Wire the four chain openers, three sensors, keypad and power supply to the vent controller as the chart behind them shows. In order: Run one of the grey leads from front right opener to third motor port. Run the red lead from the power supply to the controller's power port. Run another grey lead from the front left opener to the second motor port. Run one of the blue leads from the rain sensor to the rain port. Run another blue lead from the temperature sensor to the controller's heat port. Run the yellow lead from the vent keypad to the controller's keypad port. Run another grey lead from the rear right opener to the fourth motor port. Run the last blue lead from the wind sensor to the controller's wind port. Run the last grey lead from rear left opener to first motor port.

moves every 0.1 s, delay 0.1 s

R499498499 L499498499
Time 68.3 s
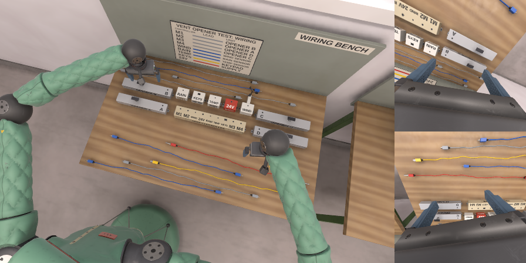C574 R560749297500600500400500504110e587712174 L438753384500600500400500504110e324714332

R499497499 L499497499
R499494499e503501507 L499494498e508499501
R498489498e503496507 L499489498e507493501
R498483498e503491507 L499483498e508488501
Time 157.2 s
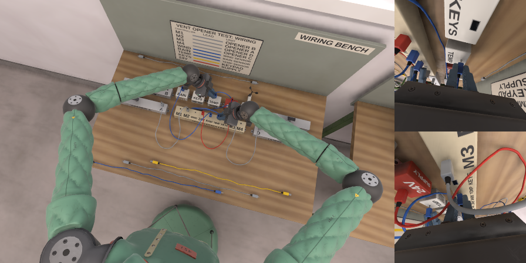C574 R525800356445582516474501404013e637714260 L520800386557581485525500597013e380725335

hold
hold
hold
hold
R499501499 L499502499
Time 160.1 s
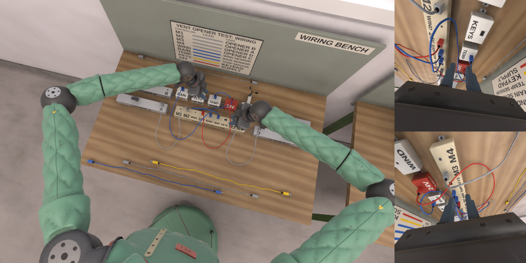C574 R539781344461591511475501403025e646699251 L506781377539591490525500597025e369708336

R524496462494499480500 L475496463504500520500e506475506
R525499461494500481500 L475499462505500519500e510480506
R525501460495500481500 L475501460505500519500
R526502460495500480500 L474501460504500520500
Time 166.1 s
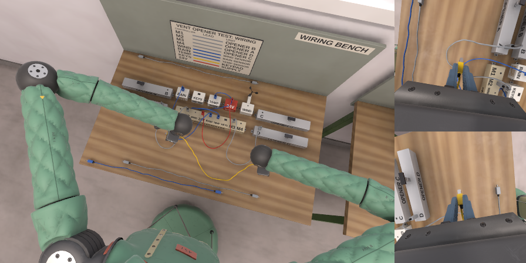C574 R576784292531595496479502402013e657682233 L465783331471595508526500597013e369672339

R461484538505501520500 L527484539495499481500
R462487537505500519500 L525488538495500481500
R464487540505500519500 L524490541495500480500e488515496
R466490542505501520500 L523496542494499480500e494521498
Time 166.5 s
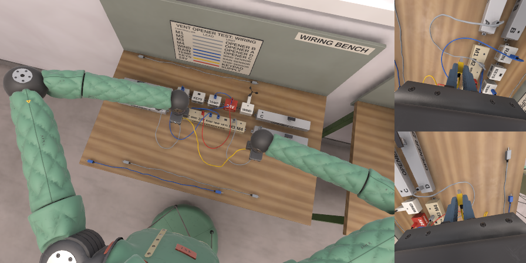C574 R559778308503600502478503402013e655683237 L476777348498600500526500597013e361675336

R469493545505501520500 L523498544495499480500
R472498547505501520500 L523500544495499480500e500529500
R475499550505501520500 L523499544495499480500e504530501
R478501548505501519500 L522501542495499481500e509535502
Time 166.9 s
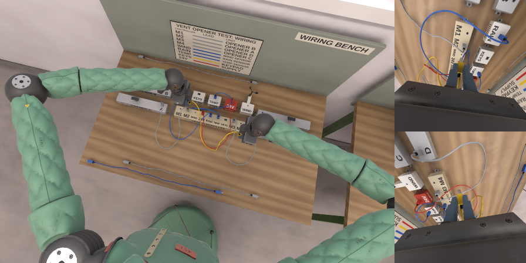C574 R546775328475596508477502403013e652687243 L486775368526596492525501597013e357683334

R479505545505500518500 L520506539495500482500e514540503
R481510541505501517500 L518512536495500483500e517541503
R486520531503501512500 L514521526497499488500e519539503
R491527521502501507500 L510527517498499493500e520534503
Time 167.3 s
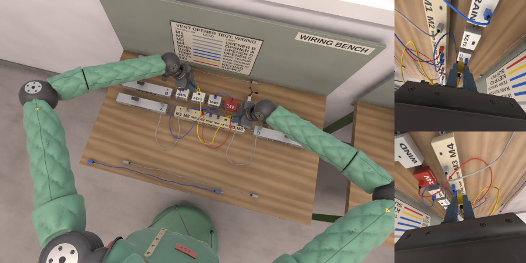C574 R537777347450586514476502403013e648696249 L495777386550585485526502597013e360696335

R494524511 L505524509499499496500e518525503
R498517504501500501500 L503516503
R499507501 L501506500
L500502498
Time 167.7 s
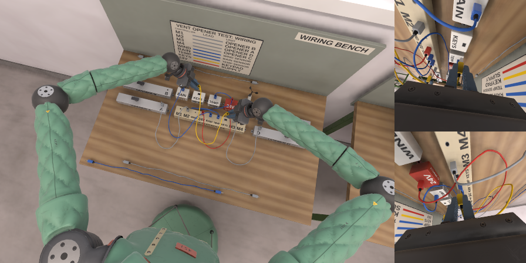C574 R535786354445582516475502403013e644703253 L498787392556581484524502597013e363704335

hold
hold
R500506499 L500506499
R500512499499500500500 L500513500
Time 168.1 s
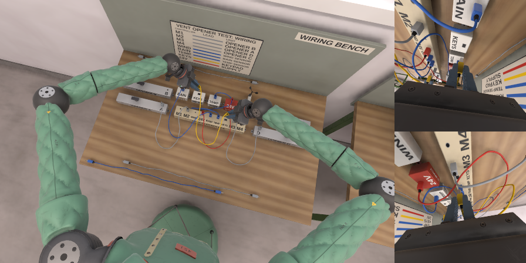C574 R535787354445582516475502403013e644704253 L498788391556581485524502597013e364705335

R500519499 L499520500501501500500
R500522499 L499522499
R499520498 L499520498
R500513499500501500500e493509507 L499514499e512510502
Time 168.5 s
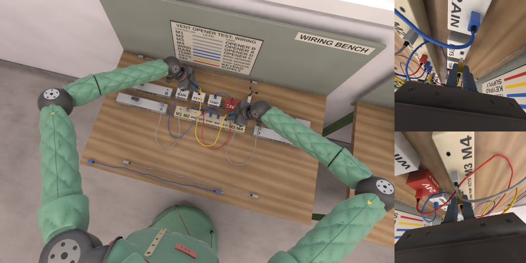C574 R535795354445582515475501403013e643708253 L498796392556581484525501597013e366710334

R500506499 L500507499e512506503
R500503499 L500503499e510507502
hold
hold
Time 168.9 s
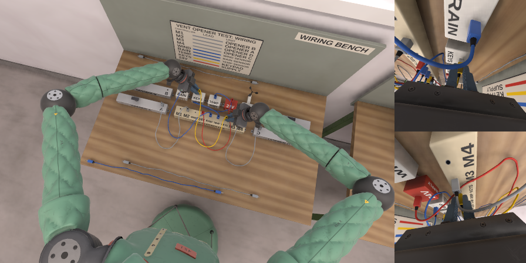C574 R535799354444582515474501403013e642710254 L498800392556581485525501597013e367712334

hold
R500503499 L499504499501500501500
R499506499499500499500 L500507499
R499509499 L500509499
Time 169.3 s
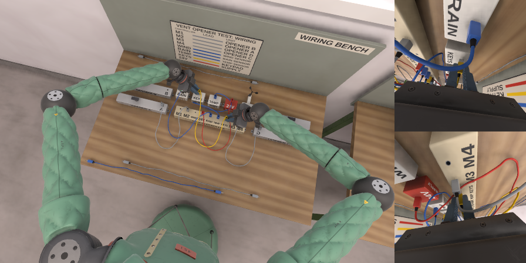C574 R535800354444582515474501403013e642710254 L498801392556581485526500597013e367712334

R499510499 L500510499500500502500
R500510499500500498500 L500511499
L500508499
R499502499499500499500 L499503499
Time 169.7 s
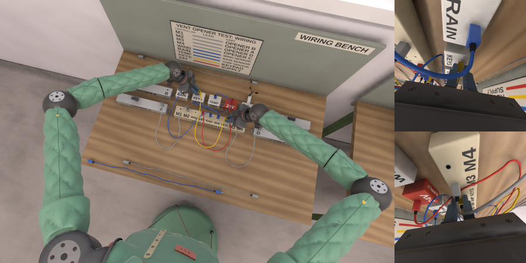C574 R535802354445582515474501403013e641712254 L498803392556581485526501597013e368713335

R500498499500500500500 L499499499500499500500
hold
hold
L499499499501500501500
